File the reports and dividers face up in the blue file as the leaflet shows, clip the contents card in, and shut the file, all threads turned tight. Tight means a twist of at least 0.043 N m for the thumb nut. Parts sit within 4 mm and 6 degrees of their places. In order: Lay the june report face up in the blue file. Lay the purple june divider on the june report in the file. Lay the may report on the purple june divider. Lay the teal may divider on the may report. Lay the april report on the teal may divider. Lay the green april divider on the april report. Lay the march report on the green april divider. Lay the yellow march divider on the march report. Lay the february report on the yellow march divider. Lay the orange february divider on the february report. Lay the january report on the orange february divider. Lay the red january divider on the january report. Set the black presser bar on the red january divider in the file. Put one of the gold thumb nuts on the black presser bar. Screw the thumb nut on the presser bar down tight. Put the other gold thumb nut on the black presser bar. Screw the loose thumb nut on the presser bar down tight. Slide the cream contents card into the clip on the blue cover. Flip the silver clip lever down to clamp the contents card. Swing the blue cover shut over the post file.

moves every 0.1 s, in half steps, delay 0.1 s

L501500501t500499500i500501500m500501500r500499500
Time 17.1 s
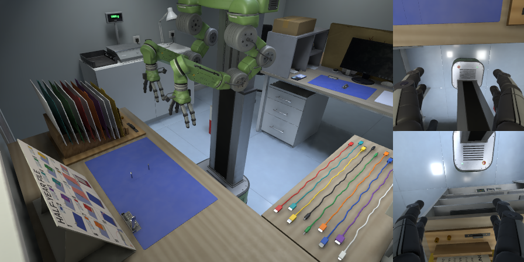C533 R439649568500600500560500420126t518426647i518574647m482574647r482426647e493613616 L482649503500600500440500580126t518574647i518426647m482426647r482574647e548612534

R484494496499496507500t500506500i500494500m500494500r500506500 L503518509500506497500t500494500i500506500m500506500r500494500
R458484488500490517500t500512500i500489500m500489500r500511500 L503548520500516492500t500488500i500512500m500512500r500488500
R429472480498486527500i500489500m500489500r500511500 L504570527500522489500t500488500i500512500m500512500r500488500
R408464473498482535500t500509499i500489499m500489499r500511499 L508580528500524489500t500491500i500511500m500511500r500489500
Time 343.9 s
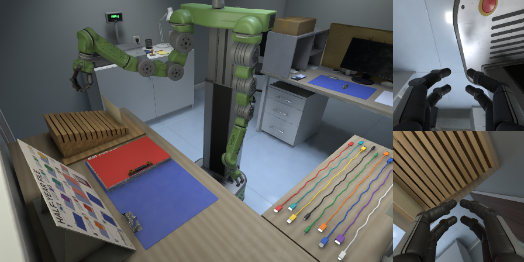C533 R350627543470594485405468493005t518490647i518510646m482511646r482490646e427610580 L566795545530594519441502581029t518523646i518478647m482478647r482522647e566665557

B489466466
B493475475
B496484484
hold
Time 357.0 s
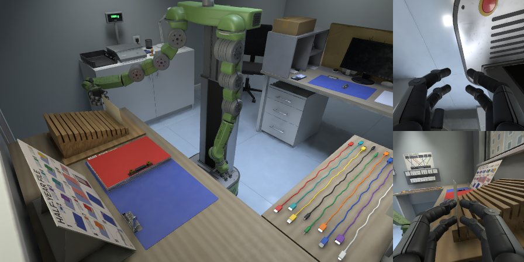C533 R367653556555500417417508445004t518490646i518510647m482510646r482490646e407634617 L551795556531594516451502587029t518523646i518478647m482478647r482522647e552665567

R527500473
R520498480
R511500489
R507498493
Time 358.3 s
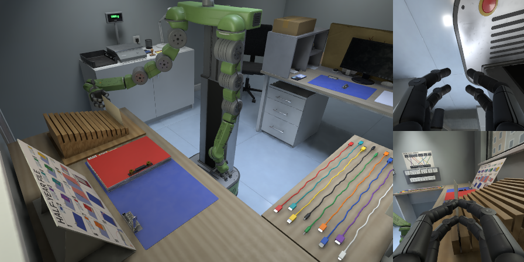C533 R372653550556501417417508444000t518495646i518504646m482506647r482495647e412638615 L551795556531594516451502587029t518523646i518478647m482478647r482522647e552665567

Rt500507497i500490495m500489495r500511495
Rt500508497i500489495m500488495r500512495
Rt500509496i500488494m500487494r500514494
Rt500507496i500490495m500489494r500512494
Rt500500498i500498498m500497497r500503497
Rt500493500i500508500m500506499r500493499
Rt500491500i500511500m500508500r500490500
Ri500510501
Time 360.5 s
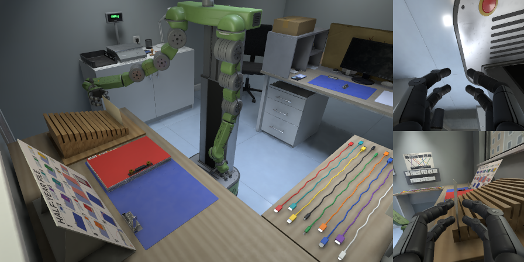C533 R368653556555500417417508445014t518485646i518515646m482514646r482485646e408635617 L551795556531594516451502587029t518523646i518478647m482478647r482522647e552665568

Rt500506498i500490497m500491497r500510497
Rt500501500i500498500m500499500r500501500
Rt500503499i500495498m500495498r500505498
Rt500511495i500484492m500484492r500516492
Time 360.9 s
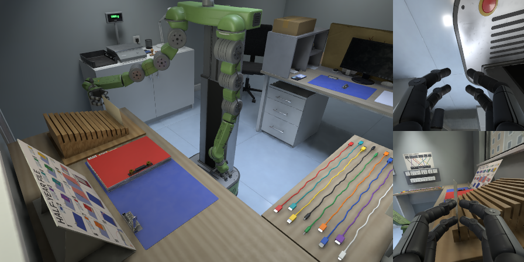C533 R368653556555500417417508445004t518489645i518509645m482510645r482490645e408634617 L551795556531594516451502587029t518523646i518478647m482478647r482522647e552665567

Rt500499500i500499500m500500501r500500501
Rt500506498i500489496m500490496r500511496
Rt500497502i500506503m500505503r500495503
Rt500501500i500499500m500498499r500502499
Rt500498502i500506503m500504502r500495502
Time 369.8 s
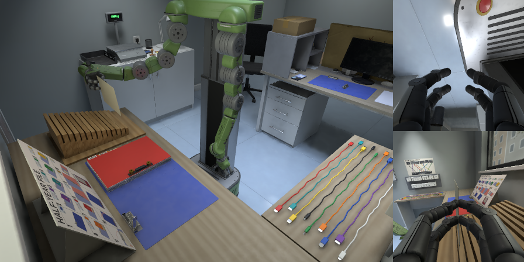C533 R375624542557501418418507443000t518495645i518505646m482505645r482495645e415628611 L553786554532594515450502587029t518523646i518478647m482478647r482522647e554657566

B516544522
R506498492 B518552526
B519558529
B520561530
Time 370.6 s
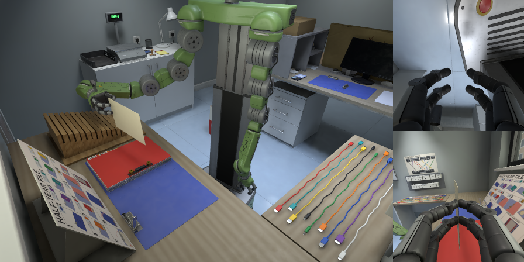C533 R411624475569501428428507431000t518495645i518505646m482505645r482495645e437628553 L584786516528594521437502577029t518523646i518478647m482478647r482522647e581657531

B517549525
B514542521
B511532517
B508522511
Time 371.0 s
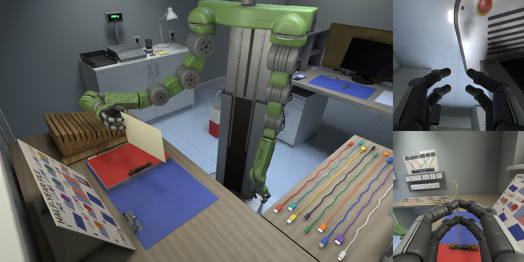C533 R430624448574501433433507426000t518495645i518505646m482505645r482495645e451628526 L600786501526594523431501573029t518523646i518478647m482478647r482522647e597657515

B504510506
R496500507499502499500
hold
hold
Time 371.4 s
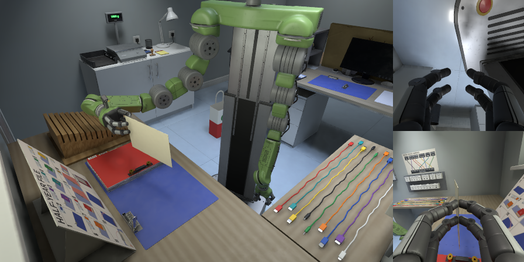C533 R434624443575501434434507425000t518495645i518505646m482505645r482495645e456629519 L603786499526594523430502572029t518523646i518478647m482478647r482522647e602657511

hold
hold
hold
R503498500
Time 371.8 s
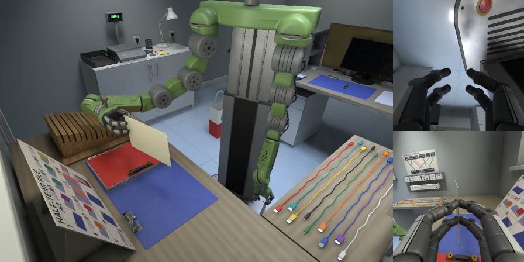C533 R434624444575501434434507425000t518495645i518505646m482505645r482495645e456629520 L603786499526594523430502572029t518523646i518478647m482478647r482522647e601657511

hold
hold
R511496489497496511500
R526494472494492523500
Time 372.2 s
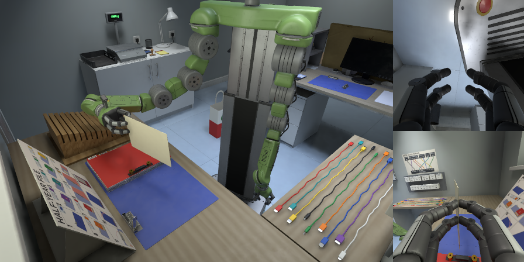C533 R434624444575501434434506425000t518495645i518505646m482505645r482495645e456629519 L603786499526594523430502572029t518523646i518478647m482478647r482522647e601657511

R537492458494490534500
R543490449494488540500
R546488447493486544500
R547490448491486545500
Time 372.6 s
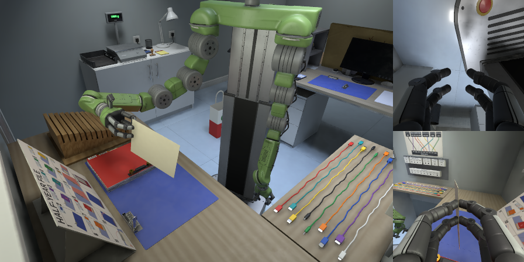C533 R442623434578518440442487420000t518495645i518505646m482505645r482495645e456626514 L603786499526594523430502572029t518523646i518478647m482478647r482522647e601657511

R547490448490486544500
R546490449490486544500
R546492452488486545500
R544494456488484545500
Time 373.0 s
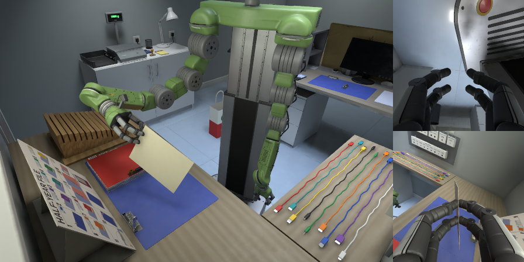C533 R451622423575539446459464416000t518495645i518505646m482505645r482495645e459622505 L603786499526594523430502572029t518523646i518478647m482478647r482522647e601657511

R541496459490484544500
R540496463490484544500
R540500466488482542500
R538498468488482542500
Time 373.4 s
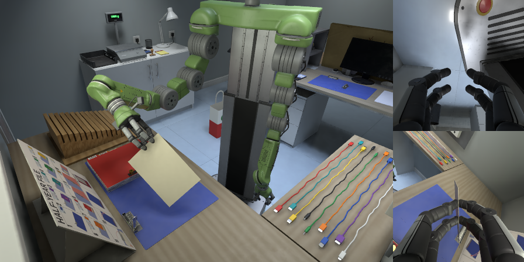C533 R459623414565558451484448416000t518495645i518505646m482505645r482495645e464620497 L603786499526594523430502572029t518523646i518478647m482478647r482522647e601657511

R538498468488482542500
R537500469487482544500
R536500473488482542500
R534500478491482542500
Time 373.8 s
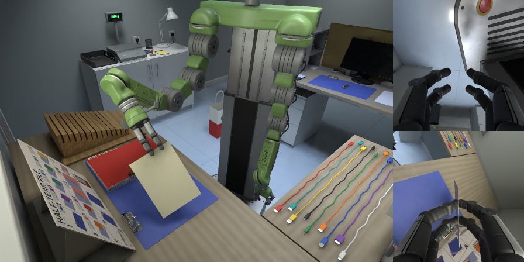C533 R467624407550573454514440421000t518495645i518505646m482505645r482495645e470619491 L603786499526594523430502572029t518523646i518478647m482478647r482522647e601657511

R533500479491482542500
R530500482490480544500
R530500482491480542500
R528502483491480542500
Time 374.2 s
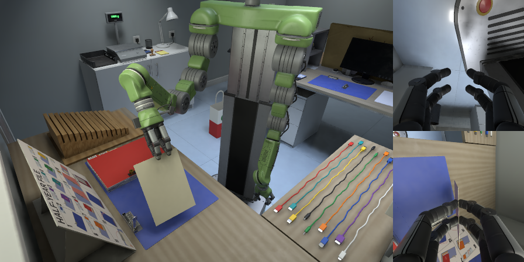C533 R472624402532583454543444429000t518495645i518505646m482505645r482495645e478619486 L603786499526594523430502572029t518523646i518478647m482478647r482522647e601657511

R528504486493480544500
R526506489495480544500
R524506493495482544500
R523508497497482542500
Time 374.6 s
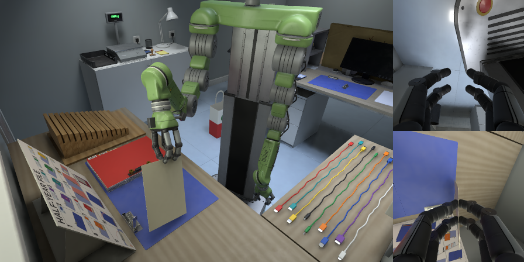C533 R478626398511588454569460440000t518495645i518505646m482505645r482495645e487621483 L603786499526594523430502572029t518523646i518478647m482478647r482522647e601657511

R520510503498480544500
R518510504500480545500
R518512504501482544500
R518514504501482544500
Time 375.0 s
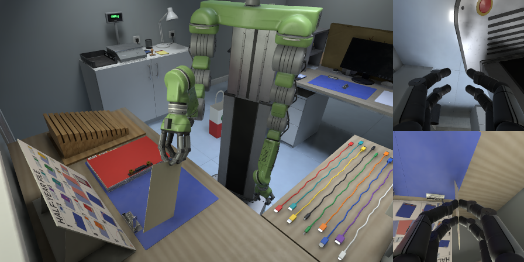C533 R481628398489588453586485452000t518495645i518505646m482505645r482495645e496626483 L603786499526594523430502572029t518523646i518478647m482478647r482522647e601657511

R516516507501482544500
R511518511504482544500
R508524517507482544500
R506528520508482545500
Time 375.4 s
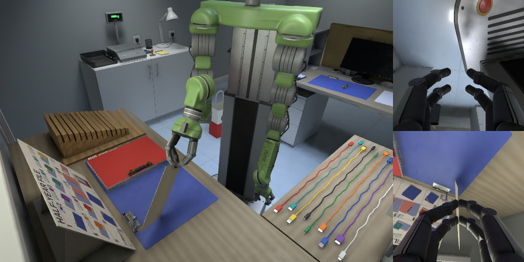C533 R484631400468582452592515464000t518495645i518505646m482505645r482495645e504632485 L603786499526594523430502572029t518523646i518478647m482478647r482522647e601657511

R503534523510484544500
R501536524512486544500
R500538525512484544500
R500538525512484544500
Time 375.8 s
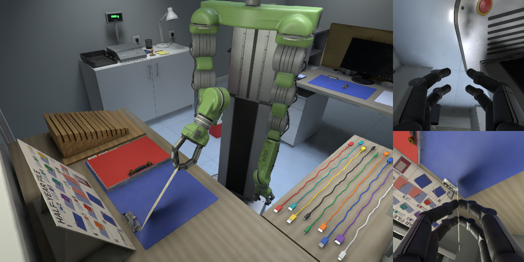C533 R484638404449572452586547478000t518495645i518505645m482505645r482495645e511639493 L603786499526594523430502572029t518523646i518478647m482478647r482522647e601657511

R500540528511484542500
R500542531511482542500
R500546534514480543500
R500548534514480543500
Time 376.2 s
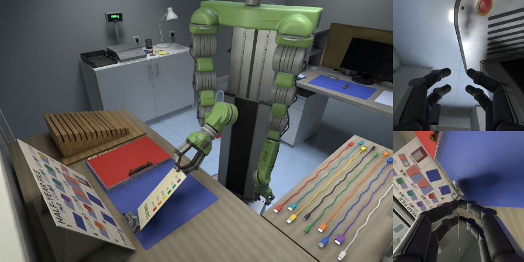C533 R484646410435557450568573494000t518495645i518505645m482505645r482495645e514648505 L603786499526594523430502572029t518523646i518478647m482478647r482522647e601657511

R500552534514480540500
R500552534514480540500
R498548533514480537500
R498544530513482533500
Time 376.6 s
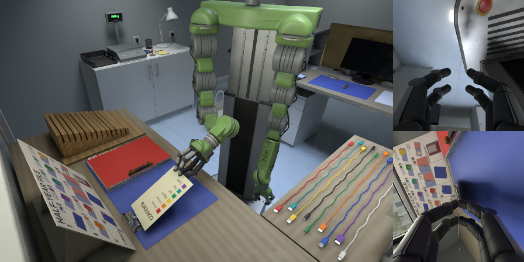C533 R484657416428543445544589512000t518495645i518505645m482505645r482495645e513655520 L603786499526594523430502572029t518523646i518478647m482478647r482522647e601657511

R498534524508486526500
R500522517506490517500
R500510508503496509500
hold
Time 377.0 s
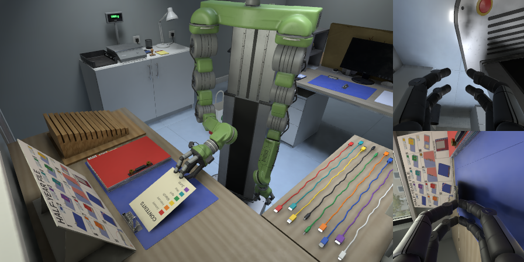C533 R484663420427534441527594521000t518495645i518505645m482505645r482495645e511657530 L603786499526594523430502572029t518523646i518478647m482478647r482522647e601657511

hold
hold
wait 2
R497500503
hold
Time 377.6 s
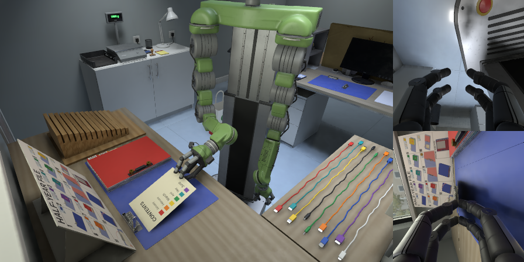C533 R484663420427534441527594521000t518495645i518505645m482505645r482495645e511657530 L603786499526594523430502572029t518523646i518478647m482478647r482522647e601657511

hold
hold
R497508503497498506500
R496514501494496511500
R493514499494496511500
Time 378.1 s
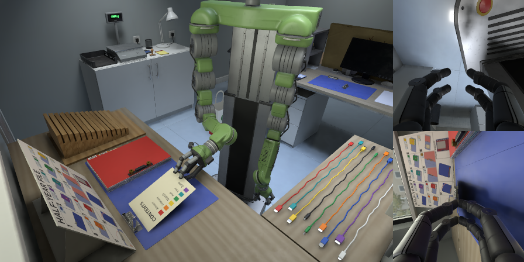C533 R483664420427532440525595521000t518495645i518505645m482505645r482495645e511658531 L603786499526594523430502572029t518523646i518478647m482478647r482522647e601657511

R490510493
R487508493497498503500
R487506493
R487506493
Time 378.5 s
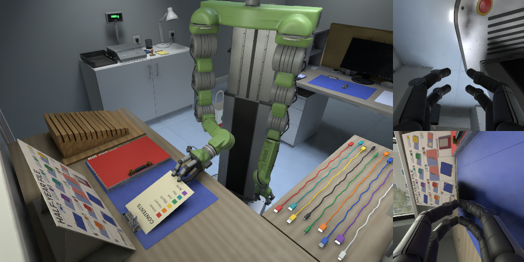C533 R481666419426527438520596518000t518495645i518505645m482505645r482495645e510658532 L603786499526594523430502572029t518523646i518478647m482478647r482522647e601657511

R490504493499500501500
hold
R497500500
hold
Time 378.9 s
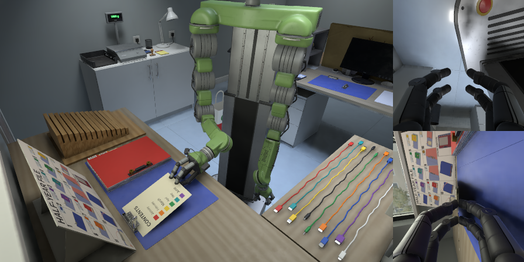C533 R479668417426526438519597518000t518495645i518505645m482505645r482495645e510658532 L603786499526594523430502572029t518523646i518478647m482478647r482522647e601657511

hold
R499496501507504487500t500518489i500472482m500472482r500528483
R499494501516506476500t500506497i500489495m500490495r500510495
R499496499520504472500t500499500i500501500m500501500r500499500
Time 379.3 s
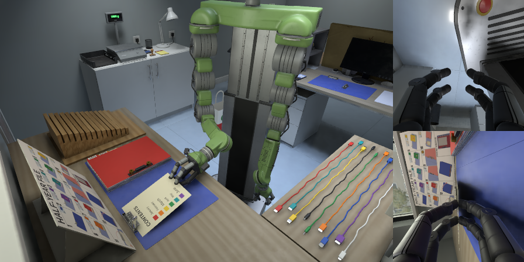C533 R479668417426529439522596519000t518495645i518505645m482505645r482495645e510658531 L603786499526594523430502572029t518523646i518478647m482478647r482522647e601657511

R499504499521502473500m500499500
R499506499521500473500m500500499
R496508499523500472500
R494510497523500472500t500497500i500502499m500502499r500497500
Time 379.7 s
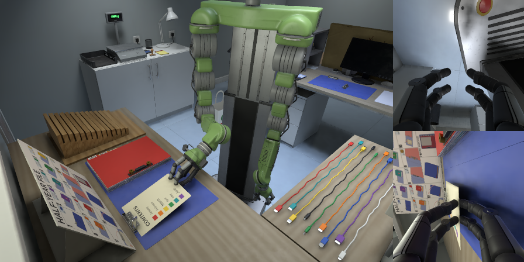C533 R479669417433552446541586532000t518493645i518508646m482508646r482493646e510656525 L603786499526594523430502572029t518523646i518478647m482478647r482522647e601657511

R494510497521500473500t500496500i500503499m500502499r500496500
R494510497521500473500t500489501i500510500m500509500r500489501
R496508496521500473500t500494501i500506501m500506501r500493501
R496508499524500473500t500491501i500509501m500509501r500491501
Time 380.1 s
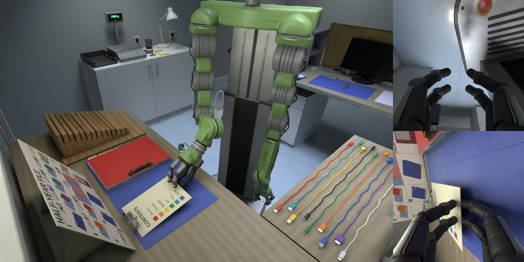C533 R478671417446572456556570545007t518488646i518511646m482511645r482489646e509653517 L603786499526594523430502572029t518523646i518478647m482478647r482522647e601657511

R496508499524500473500t500497500i500504500m500504500r500496500
R496508499521500473500t500495500i500505500m500505500r500495500
R496508499521500473500t500498500
R494506497521500473500t500497500i500503500m500503500r500497500
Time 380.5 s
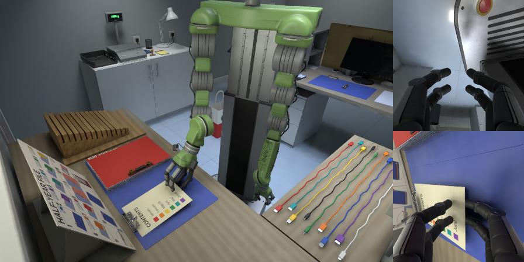C533 R478674416461587469568549555022t518481646i518519646m482519646r482481646e506649507 L603786499526594523430502572029t518523646i518478647m482478647r482522647e601657511

R494504497521500473500t500497500i500503500m500503500r500497500
R496504499521500473500
R496502499520500475500e476474459
R500502503511500483500i500502500 Le500500500
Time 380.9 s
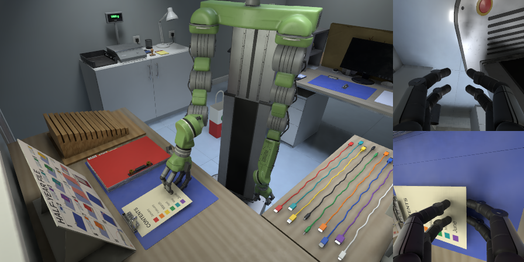C533 R477676416480597484575526561029t518477646i518522646m482522646r482478646e500643497 L603786499526594523430502572029t518523646i518478647m482478647r482522647e601657511

R503498506m500500501
R508492509
R508488509
R506490506i500499500
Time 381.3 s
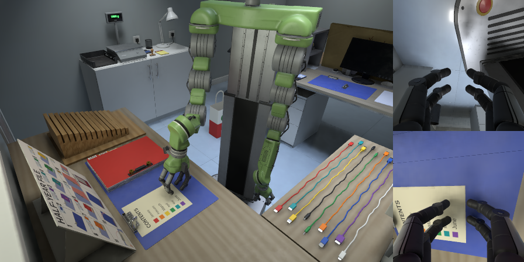C533 R478676417487599489577517562031t518477646i518524646m482523647r482477646e499641495 L603786499526594523430502572029t518523646i518478647m482478647r482522647e601657511

hold
hold
hold
R496494496496508501500t500494500i500506500m500506499r500494500
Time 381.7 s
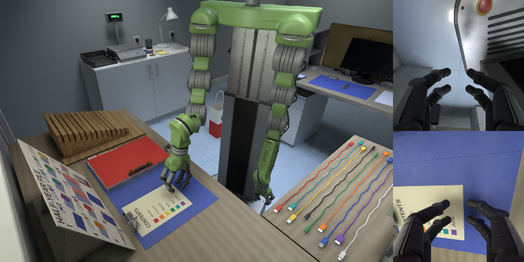C533 R479674417487598489577517562030t518477646i518523646m482523647r482477646e499641495 L603786499526594523430502572029t518523646i518478647m482478647r482522647e601657511

R490488487493516501500t500488500i500512500m500512499r500488500
R486484477489524503500t500484500i500517500m500517499r500483500
R479482470484532504500t500482500i500519500m500519500r500481500
R476478464479538504500t500482500i500519500m500519500r500481500
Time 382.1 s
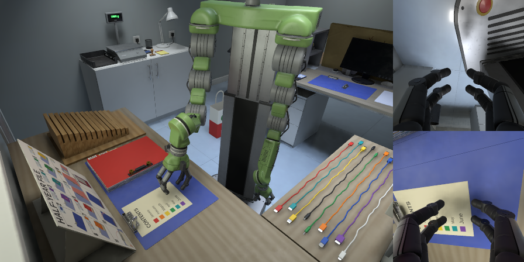C533 R476672413483597485584522549055t518464646i518535646m482535646r482465647e499640494 L603786499526594523430502572029t518523646i518478647m482478647r482522647e601657511

R473476462477542503500t500482500i500519500m500519500r500481500
R471478459476542504500t500486500i500515500m500515500r500485500
R471482459476542504500i500510500
R472482460475542503500
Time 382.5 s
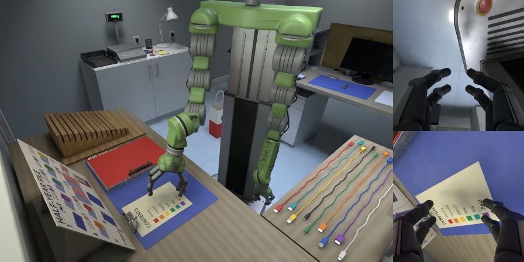C533 R470668404475594476594530518097t518443647i518556647m482556647r482444647e498637491 L603786499526594523430502572029t518523646i518478647m482478647r482522647e601657511

R471484462473542501500
R469486460472542503500
R468488462472540503500
R466488460470538501500
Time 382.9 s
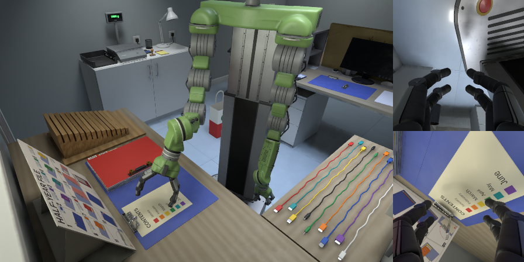C533 R463665395465588468593531482101t518441647i518559647m482559647r482442647e498634487 L603786499526594523430502572029t518523646i518478647m482478647r482522647e601657511

R463488463469538500500
R462488464467538498500
R462490464466536500500
R461488466466536500500
